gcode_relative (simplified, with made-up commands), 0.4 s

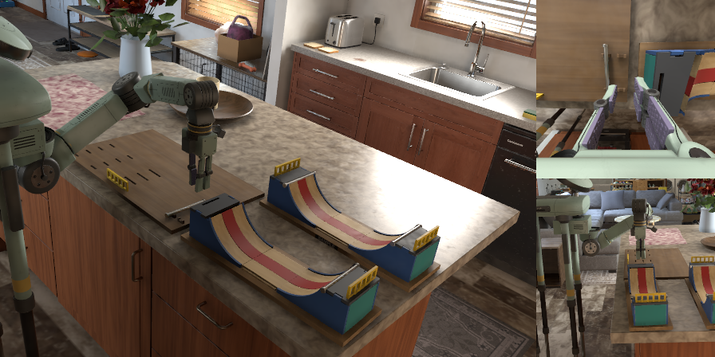R 514 -363 134, 1 -1 -100, 2 -100 1, 27. Base. Camera -341 -1360 837, 67 58 -46, 69 -71 10

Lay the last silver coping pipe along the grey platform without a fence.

G91 G1 X2.1 Y38.2 Z-33.2 A0.3 B-0.2 C-0.7 S21.7
